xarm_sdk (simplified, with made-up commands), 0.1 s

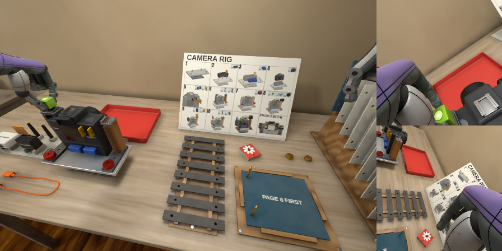R 384 -272 321, 0 0 -100, 76 64 0, 22, tips 15 21 124, 15 72 125, 6 43 74, -10 40 66. L 547 364 224, 6 -4 -100, -98 18 -7, 13, tips 16 -21 125, 17 -53 123, 6 -45 62, -10 -43 56. Base. Head 0 40. Camera 185 0 440, 77 0 -64, 0 -100 0
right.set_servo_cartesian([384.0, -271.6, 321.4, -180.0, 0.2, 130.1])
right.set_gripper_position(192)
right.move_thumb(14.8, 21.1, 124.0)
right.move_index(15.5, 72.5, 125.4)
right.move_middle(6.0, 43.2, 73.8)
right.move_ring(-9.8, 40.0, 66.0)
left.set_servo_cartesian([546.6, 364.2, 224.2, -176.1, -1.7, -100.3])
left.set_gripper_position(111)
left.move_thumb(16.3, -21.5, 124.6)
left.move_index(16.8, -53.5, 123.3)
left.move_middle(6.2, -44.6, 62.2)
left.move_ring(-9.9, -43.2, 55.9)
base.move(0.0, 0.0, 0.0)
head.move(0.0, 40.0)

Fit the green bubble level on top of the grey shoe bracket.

right.set_servo_cartesian([387.7, -271.9, 320.1, -179.8, 0.1, 130.1])
right.set_gripper_position(194)
right.move_thumb(14.5, 20.8, 124.0)
right.move_index(15.7, 72.6, 125.4)
right.move_middle(5.9, 43.5, 73.8)
right.move_ring(-9.8, 39.8, 65.6)
left.set_servo_cartesian([557.3, 362.2, 223.2, -174.5, -1.7, -100.4])
left.set_gripper_position(0)
left.move_thumb(21.6, -72.8, 100.7)
left.move_index(23.9, -21.6, 101.6)
left.move_middle(6.1, -44.8, 62.3)
left.move_ring(-9.9, -43.3, 56.0)
